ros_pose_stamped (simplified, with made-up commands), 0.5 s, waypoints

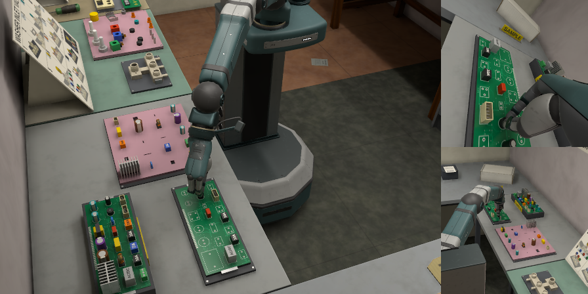R 688 -457 38, 1 -1 -100, 80 -60 2, 0, tips 15 41 124, 17 54 125, 6 43 70. Base. Camera 1462 -667 909, -70 24 -67, 33 94 0
pose: {position: {x: 0.6876, y: -0.4570, z: 0.0382}, orientation: {x: 0.894, y: 0.447, z: 0.002, w: 0.009}}
gripper: {position: 0.0000}
thumb: {thumb_x: 0.0151, thumb_y: 0.0414, thumb_z: 0.1242}
index: {index_x: 0.0167, index_y: 0.0536, index_z: 0.1249}
middle: {middle_x: 0.0061, middle_y: 0.0434, middle_z: 0.0696}
base: {forward: 0.0000, left: 0.0000, turn_left: 0.000}

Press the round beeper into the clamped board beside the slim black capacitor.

pose: {position: {x: 0.6865, y: -0.4564, z: 0.0526}, orientation: {x: 0.895, y: 0.446, z: -0.002, w: 0.000}}
thumb: {thumb_x: 0.0169, thumb_y: 0.0541, thumb_z: 0.1196}
index: {index_x: 0.0184, index_y: 0.0432, index_z: 0.1205}
middle: {middle_x: 0.0061, middle_y: 0.0435, middle_z: 0.0644}
base: {forward: 0.0001, left: 0.0000, turn_left: 0.000}
